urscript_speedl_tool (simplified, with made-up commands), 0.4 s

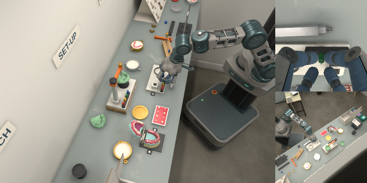R 148 875 711, -20 98 6, -86 -14 -50, 22, tips 0 -21 158, 21 0 157, 0 20 158, -20 0 158. Base. Camera 947, 0 82 58, 100 0 0

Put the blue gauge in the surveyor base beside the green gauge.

speedl(in_tool([-0.069, -0.044, -0.083, -0.52, -0.06, -0.08]), a=5)
rq_move(220)
set_thumb([0.000, 0.000, 0.000])
set_index([0.000, 0.000, 0.000])
set_middle([0.000, 0.000, 0.000])
set_ring([0.000, 0.000, 0.000])
set_base([0.000, 0.000, 0.000])
